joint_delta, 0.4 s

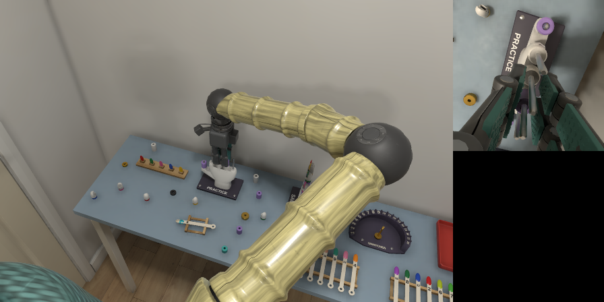R joints 119 46 50 105 -75 -68 -26, 738 -266 935, 0 0 -100, 97 -26 0, 18. Torso joints 631. Base. Camera -42 -338 1824, 67 5 -74, 8 -100 0

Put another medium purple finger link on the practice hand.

R500500500500500501500515
